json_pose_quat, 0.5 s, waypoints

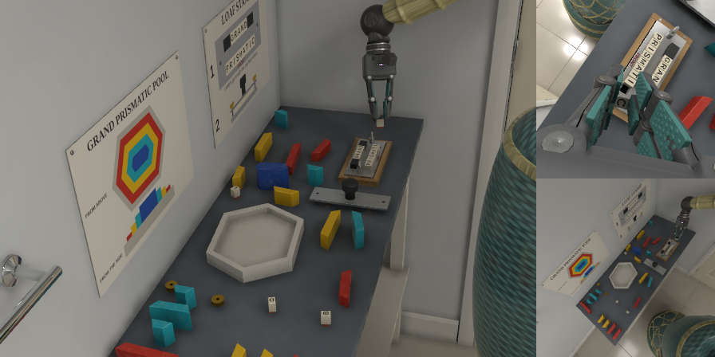R 684 -343 966, -34 36 -87, 73 68 0, 17. Base. Camera -259 1017 1791, 60 -60 -52, -73 -68 -5
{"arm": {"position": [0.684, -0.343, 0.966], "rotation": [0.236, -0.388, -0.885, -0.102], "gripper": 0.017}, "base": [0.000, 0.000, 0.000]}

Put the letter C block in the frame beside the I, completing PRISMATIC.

{"arm": {"position": [0.678, -0.322, 0.938], "rotation": [0.216, -0.521, -0.813, -0.143], "gripper": 0.013}}
